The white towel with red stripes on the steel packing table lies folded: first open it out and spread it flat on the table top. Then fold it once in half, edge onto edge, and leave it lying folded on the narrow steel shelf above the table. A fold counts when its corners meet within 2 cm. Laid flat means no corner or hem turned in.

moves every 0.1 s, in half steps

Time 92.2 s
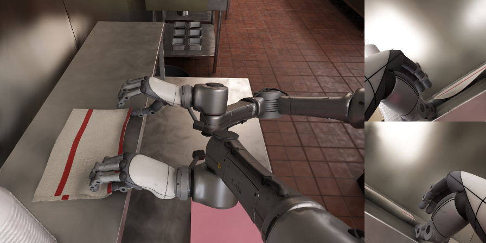C545 R462612377418557503443418503030t515528634i525574635m507574635r489574631e578648422 L460612320418557503557582498030t515472634i525427636m507426635r489426631e543554251

R539496498 L540500496
R546494498501500498500 L549494497499500497500
R551486496501500494500t498487501 L553486497500500493500t497516501
R554470496499500486500 L554472496499500486500t498513501
R556450497499500478500t501505499 L555452494499500478500t501494500
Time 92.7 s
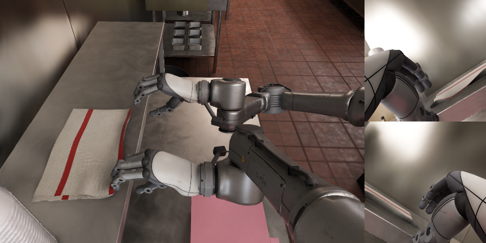C545 R474609377421561503439421503045t512513636i525574635m507574635r489574631e582645428 L472609319421561503561579498047t512489635i525427636m507426635r489426631e547547248

R560436494499500471500t502513499 L560436494499500471500t502485499
R561432493500500469500t502514499e476400528 L560432494498500468500t503485499
R557432495501500468500 L557434495498500468500t502491499
R549440497499500471500 L549440497499500471500e523474462
R535456496499500478500 L534456498499500478500
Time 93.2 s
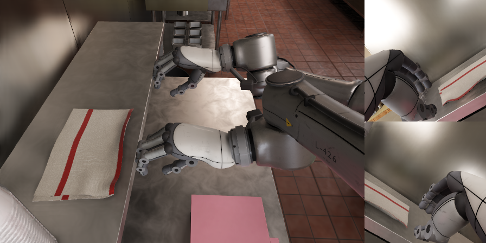C545 R490593376440580502420440504031t515527635i525574635m507574635r489574631e577621435 L488593319440580502580560497031t515473634i525427636m507426635r489426631e557533238

R521474496499500486500 L521474496499500486500t500499500
R511488497
R506494499501500498500 L503494499
hold
R502498497 L504498498
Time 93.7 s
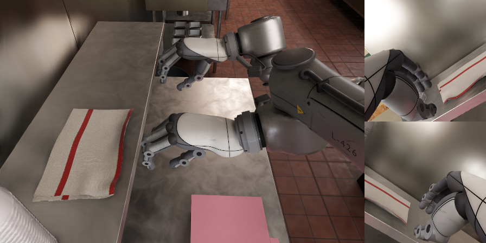C545 R493590376446584502416446504031t515527635i525574635m507574635r489574631e576616435 L490590319445584502584555497030t515473634i525427636m507426635r489426631e558532236

hold
hold
R500498496
L502500497
hold
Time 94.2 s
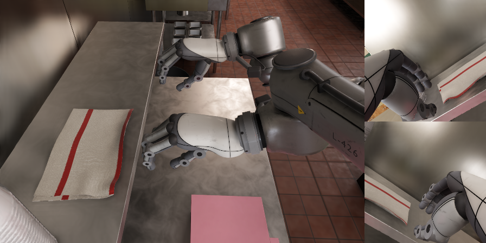C545 R492590376446584502416446504031t515527635i525574635m507574635r489574631e576616435 L490590318445584502584555497030t515473634i525427636m507426635r489426631e558532236

hold
L502498497
hold
hold
hold
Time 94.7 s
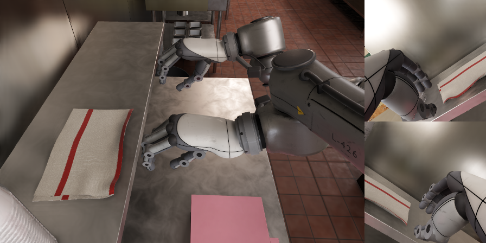C545 R492590376446584502416445504031t515527635i525574635m507574635r489574631e576616435 L490590318445584502584555497030t515473634i525427636m507426635r489426631e558532236

hold
hold
hold
hold
hold
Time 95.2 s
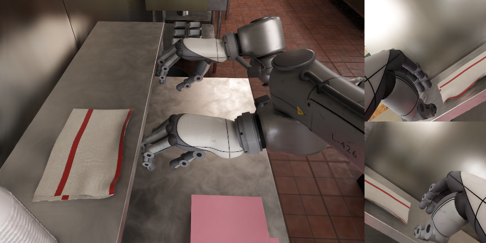C545 R492590376446584502416445504031t515527635i525574635m507574635r489574631e576616435 L490590318445584502584555497030t515473634i525427636m507426635r489426631e558532236

done
